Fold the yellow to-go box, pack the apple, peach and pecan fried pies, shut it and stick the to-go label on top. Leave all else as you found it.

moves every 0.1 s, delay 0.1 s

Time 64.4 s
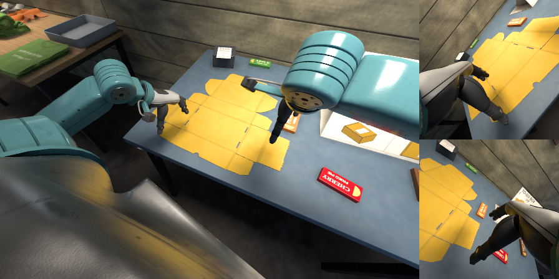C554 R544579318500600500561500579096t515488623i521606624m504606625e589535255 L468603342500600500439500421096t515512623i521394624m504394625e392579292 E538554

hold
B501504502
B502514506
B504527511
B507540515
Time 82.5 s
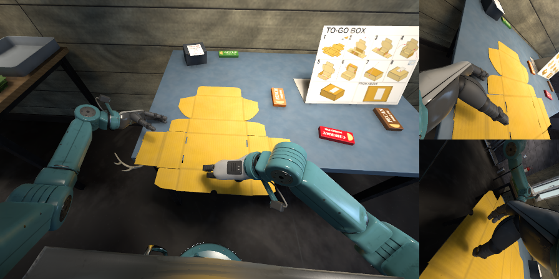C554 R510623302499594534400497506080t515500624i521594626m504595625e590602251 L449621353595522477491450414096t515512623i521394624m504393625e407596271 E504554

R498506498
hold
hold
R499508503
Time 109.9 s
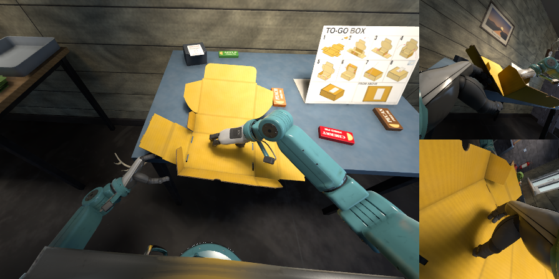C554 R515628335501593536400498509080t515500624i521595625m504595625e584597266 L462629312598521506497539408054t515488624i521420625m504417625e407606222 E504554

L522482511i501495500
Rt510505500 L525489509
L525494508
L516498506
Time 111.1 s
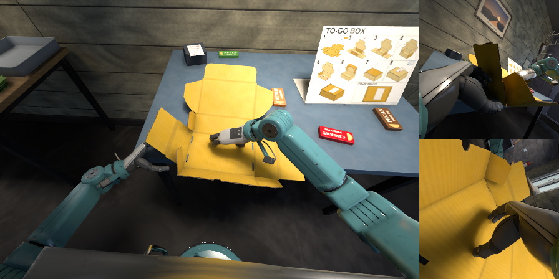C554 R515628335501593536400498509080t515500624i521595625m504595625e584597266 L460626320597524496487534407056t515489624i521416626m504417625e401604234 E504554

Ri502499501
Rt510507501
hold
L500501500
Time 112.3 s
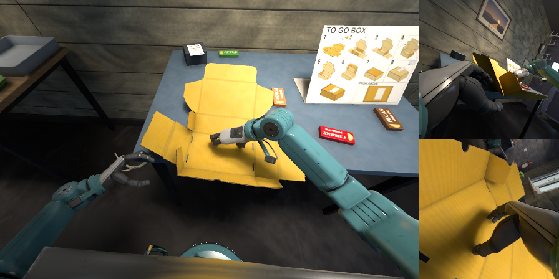C554 R516627334501594535400498509077t520503625i522595625m504596625e585596266 L448625305597525496487534407056t515489624i521418625m504417625e395599220 E504554

R520489493t499491499i499507500 L505483480
R522488493t493489498i498505499 L510480486500501500500
R523487492499501501500t492490498 L513478492502502502500
R523487492497502501500 L513477496505504505500e488489501
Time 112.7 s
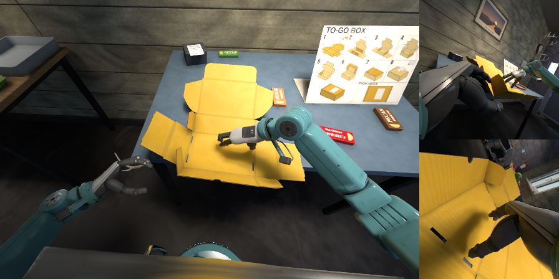C554 R524623331500594535400497509096t520493624i521604625m504606625e592595263 L451617297597525495486534407056t515489624i521418625m504417625e393595211 E504554

R523488491493506504500t497497499 L514477500508507508500e484489510
R523490490490510507500 L515478503511509510500e483490517
R524492488488512508500 L516480507512509511500
R524493489487513508500 L518482511512509512500
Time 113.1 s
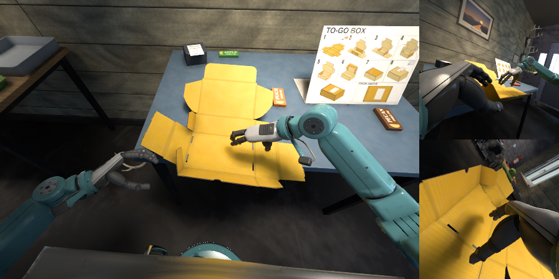C554 R534618327496597524403491521096t516488623i521606624m504606625e599593259 L457608297592538489472543414056t515489624i521418625m504417625e387590215 E504554

R524495490487513508500 L518486516512509512500
R525496491487513508500 L519490520512510512500
R526497491487513508500 L519493523511510512500
R526499491487512508500 L518494524512509512500
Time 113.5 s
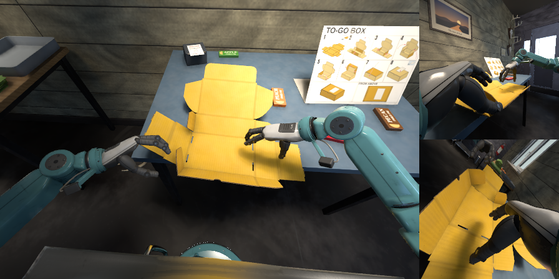C554 R544615322487599507410486541096t516488623i521606624m504606625e606591252 L465603304581556485452550428056t515489624i521418625m504417625e382588230 E504554

R525499491487512508500e509498485 L518494524512509512500
R524499492487513508500 L519494524512509512500
R525499492487513508500 L519495524512509511500
R525498492487512508500 L519495523512509511500
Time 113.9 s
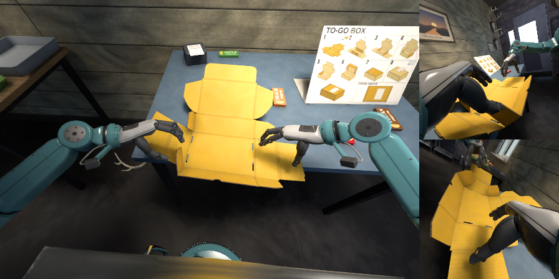C554 R554615318475597492421485560096t516488623i521606624m504606625e610590246 L472601315568572486434551445056t515489624i521418625m504417625e384588249 E504554

R525498492488512507500 L520494523512509512500
R524498493488512507500 L521495522512509512500
R524498494487513508500 L523497520512509512500
R524498496487513508500 L524499519512509512500
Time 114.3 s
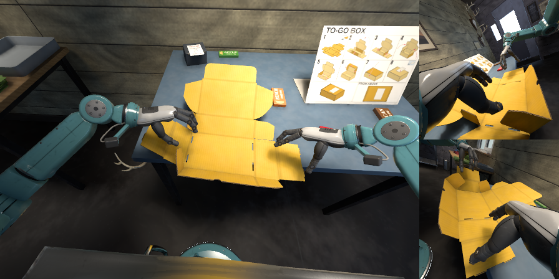C554 R564613314462590480435489575096t516488623i521606624m504606625e615587240 L480600325552585491419546464056t515489624i521418625m504417625e391587266 E504554

R522499502487512508500 L525501517512509512500
R520500509488512508500 L525503514512509512500
R515502516488513508500 L525505512512509512500
R511503520487513508500 L525508510512509512500
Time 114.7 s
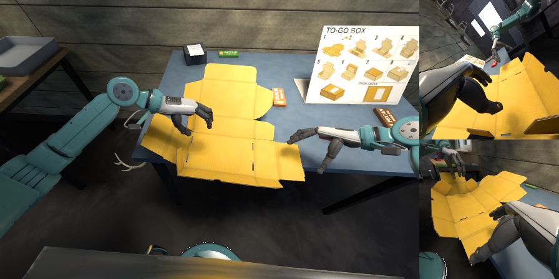C554 R573613316447580473451498587096t516488623i521606624m504606625e617585238 L490601332536593501408535483056t515489624i521418625m504417625e402584280 E504554

R508504523487512508500 L523512508512509511500
R506504524488512507500 L520516507512509511500
R503505524488513507500 L515520505512509512500
R500507524488513508500 L510522504512509512500
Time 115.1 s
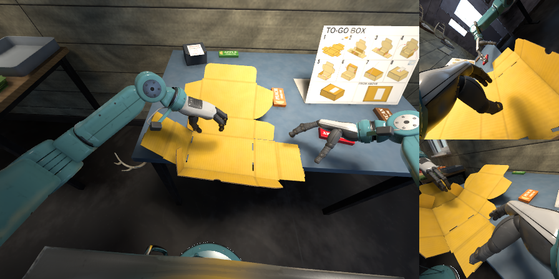C554 R576614325433568469468511594096t516488623i521606624m504606625e614586246 L499607336520597513402520502056t515489624i521418625m504417625e412582288 E504554

R498509523488513508500 L506524502511508510500
R495510522488513507500 L503524501509507508500
R493510519488513507500 L501524500505504505500
R491510517488513507500 L500522500
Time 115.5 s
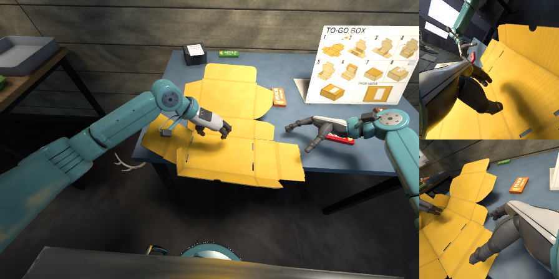C554 R574617335420553472484526595096t516488623i521606624m504606625e609587254 L501617337508596526401505515056t515489624i521418625m504417625e417582290 E504554

R492508515488513508500 L500521499
R492507512488513508500 L500518499
R493505510488513508500 L501514500
R494503509488512507500 L500513500
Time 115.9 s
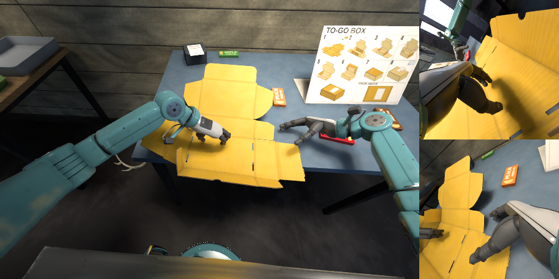C554 R570620341410539479497542591096t516488623i521606624m504606625e605589257 L501626337508596526401504515056t515489624i521418625m504417625e418585288 E504554

R497501506492508504500 L500516500
R499500502 L500518500
L499517500
hold
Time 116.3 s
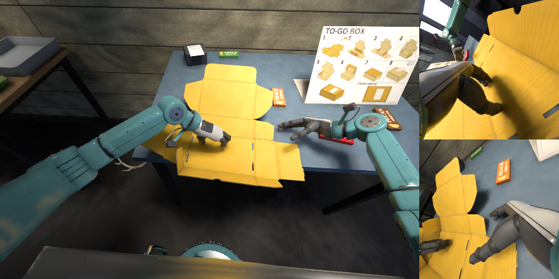C554 R568620344407532485503550586096t516488623i521606624m504606625e604590259 L501629338507596527401504515058t514491624i521418625m504417625e419587288 E504554

Lt502497501
Li500499500
Lt502496501
hold
R500502503 Lt503496501
Lt503495501
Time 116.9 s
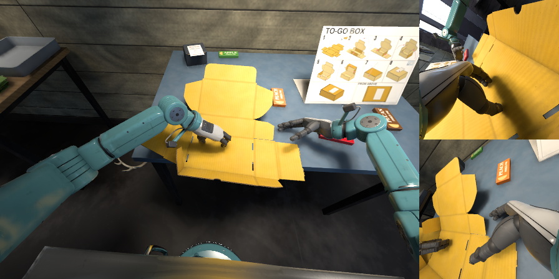C554 R568620344407533485503550587096t516488623i521606624m504606625e604590258 L501629338507596527401503514058t514491624i521418625m504417625e419587288 E504554

R500501503
hold
Lt504495501
hold
Lt504494500
Lt503497500i500501501
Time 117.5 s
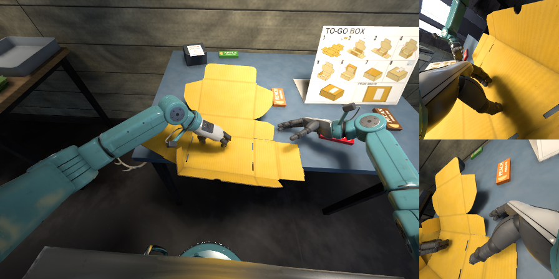C554 R568620344407533485503550587096t516488623i521606624m504606625e604590259 L501629338506596528401502514057t514490625i521418625m504417625e419587288 E504554

Lt502494500i500504500m500502500
Lt502489500i500507500m500504500
R496502503 Lt502489499
R485503504 Lt501490500i500505500m500502500
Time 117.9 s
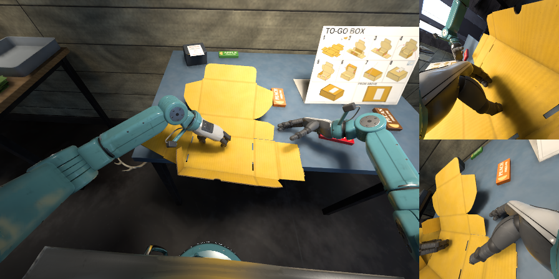C554 R568620344407533485503550587096t516488623i521606624m504606625e604590259 L501629338507596527401503514056t514490624i521419625m504420625e419587288 E504554

R476504505500499500500 Lt501492500i500504500m500499500
R474505505 Lt501493500i500503500
R480502502 Lt501495500i500502500m500498500
R492498494502500499500 Lt501496500i500501500
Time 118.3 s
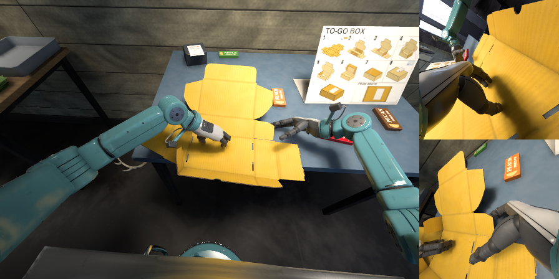C554 R559621345407533484502550587096t516488623i521606624m504606625e601592259 L501629338507596527401503514056t514490624i521418625m504420625e419587288 E504554

R499492487505499498500
R497487484507499498500 Lt501496500m500499500
R490485485508498497500 Lt501497501
R483486485509498496500
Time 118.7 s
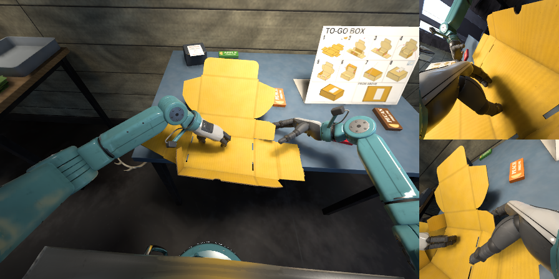C554 R557617339408537486503543590096t516488623i521607624m504606625e603594253 L501629338507596527401503514057t514491624i521419625m504419625e419587288 E504554

R478488487508498497500
R474491490 Li500499500
R470495494501501500500i501498501 Lt502496500i501500500
R467501498500504501500 Lt502495500i500501500
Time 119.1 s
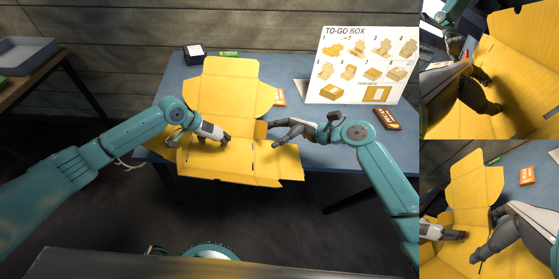C554 R547612334410542488503534594096t516488623i521607624m504606625e605595246 L501629338507596527401503514057t514491624i521419625m504418625e419587288 E504554

R467507501499506501500i501497501
R470512502499507501500
R476514504500507500500 Lt501496501i500501501
R481515505500507500500i500501500
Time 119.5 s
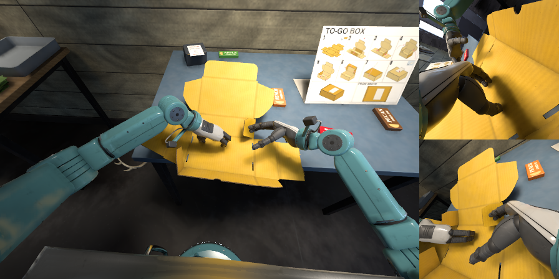C554 R534614334409541497512534593096t516488623i522604625m504606625e599600245 L501629338507596527401503514057t514491624i521419625m504418625e419587288 E504554

R486512505500505500500 Lt502497500
R492509505500503500500m500501500 Li501500500
R497506504499502500500i499500500 Lt502496500
R500502502
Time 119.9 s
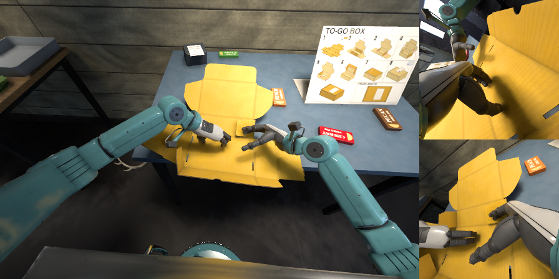C554 R529618335409541503518534592096t516488623i522605625m504606625e594603244 L502629338508596527401504515057t514491624i521419625m504418625e419587288 E504554

R507495500500499500500 Lt501497501
R517486500500499500500
R525482503i500501500
R527485509
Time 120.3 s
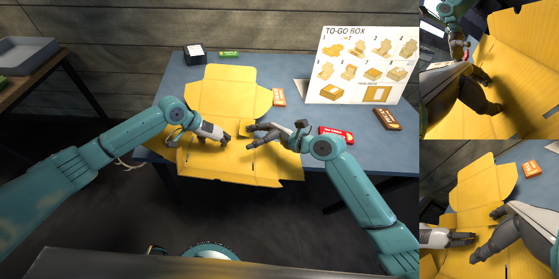C554 R534614335409541503518534592096t516488623i521605624m504606625e596602243 L501629338507596527401503514057t514491624i521419625m504418625e419587288 E504554

R528490513
R528493514
R525494502500500500500
R520494479502501500500
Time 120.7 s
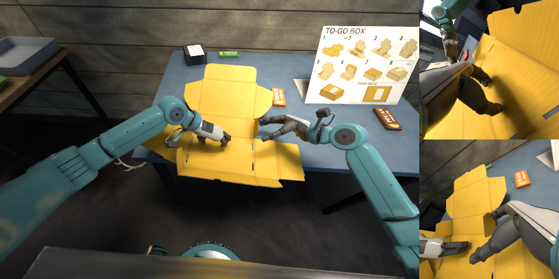C554 R545610339409541503518534592096t516488623i521604625m504607625e602597246 L502629338507596527401503514057t514491624i521419625m504418625e419587288 E504554

R516496458505502499500
R513498448510504498500
R512500445513505498500
R511504444514505498500
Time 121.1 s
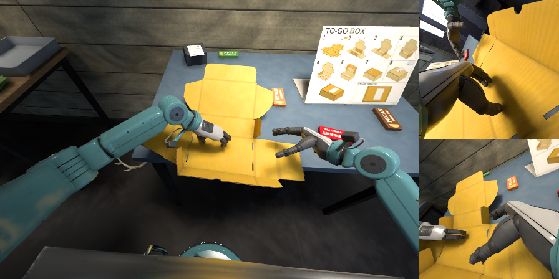C554 R552608321410542511523523595096t516488623i521604625m504607625e609595227 L501629338507596527401503514057t514491624i521419625m504418625e419587288 E504554

R509507450513504498500
R506509461510503499500
R505510470508502499500
R504511474507502499500e492486467
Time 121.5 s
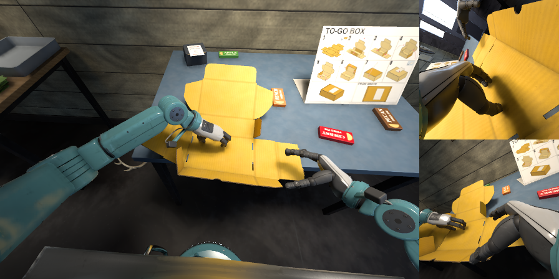C554 R556610301412542524529506596096t516488623i521604625m504607625e609588199 L502629338507596527401503514057t514491624i521419625m504418625e419587288 E504554

R503511474506502499500e488489468
R503511474506503500500
R502512475506503499500
R501513475507502499500
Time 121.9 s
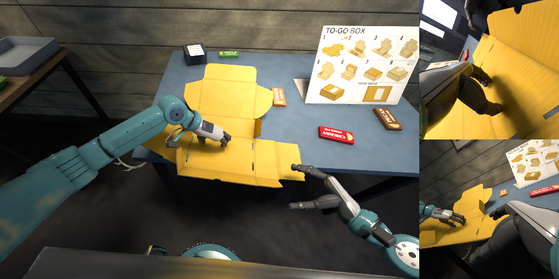C554 R558614290414540532533496594096t516488623i521604625m504607625e604583184 L502628338507596527401503514057t514491624i521419625m504418625e419587288 E504554

R500510480506502499500
R500505490
hold
R500501502500499500500
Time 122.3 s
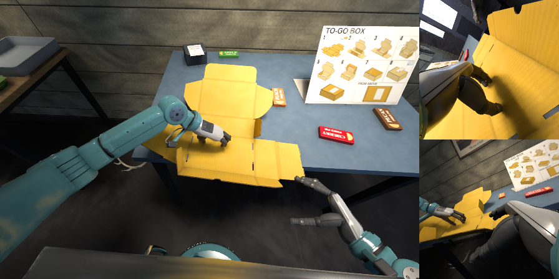C554 R558617283415539537535489593096t516488623i521604625m504607625e588585174 L502628338507596527401503514057t514491624i521419625m504418625e419587288 E504554

hold
R500501502
hold
R498504500
R487516490505502499500
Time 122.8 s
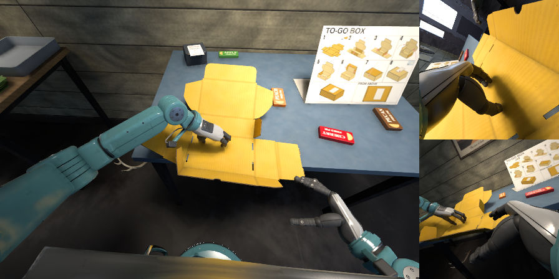C554 R558617283415538536535489593096t516488623i521604625m504607625e588585174 L502628338507596527401503514057t514491624i521419625m504418625e419587288 E504554

R474529481511504498500e432513487
R464532487514506498500e434513495
R465528500513505497500e455513506 Lt501496500
R481511511508503498500e484511509
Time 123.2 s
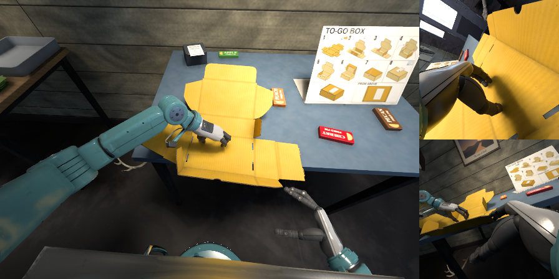C554 R549626277418534546540476589096t516488623i521604625m504607625e567590171 L502629338507596527401503514057t514491624i521418625m504418625e419587288 E504554

R496494516e507506507 Lt501497500
R501486520
R498485523
R491486524
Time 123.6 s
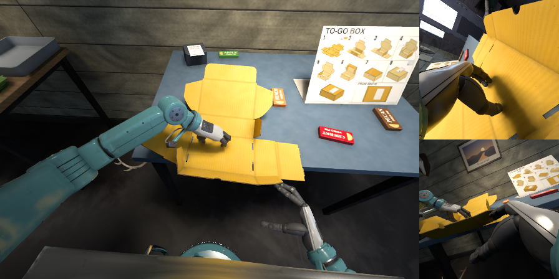C554 R544627283420532550542469586096t516488623i521604625m504607625e565593174 L501629338507596527401504514057t514491624i521418625m504418625e419587288 E504554

R485488524i501503499
R480492523
R477497520500499500500i502503499
R477501515499493500500
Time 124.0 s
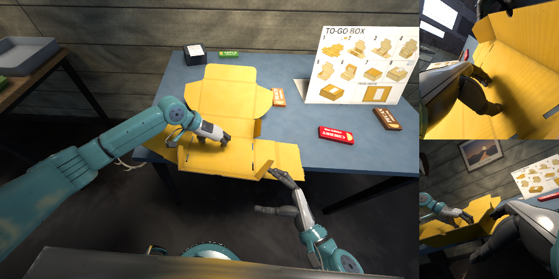C554 R538621292420532550541469586096t516488623i521606624m504607625e571597179 L501629338507596527401504514057t514491624i521419625m504418625e419587288 E504554

R479505509498487500500e538507525
R483509504497484500500e539504526
R486512501496484501500
R489512499496486501500i499499500 Lt501497501
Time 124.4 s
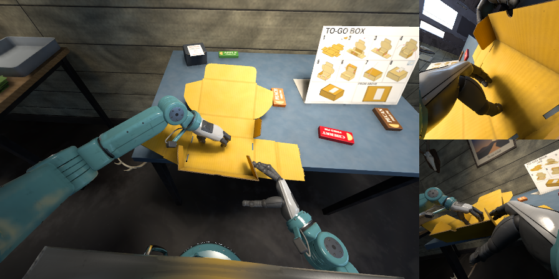C554 R529623295413533537528471592096t516488623i522608623m504607625e582600189 L501629338507596527401504514057t514491624i521419625m504418625e419587288 E504554

R493511497497488500500i499498500m500499500
R496508498498492500500
R498505499499495500500
R499502501499498500500m500498501
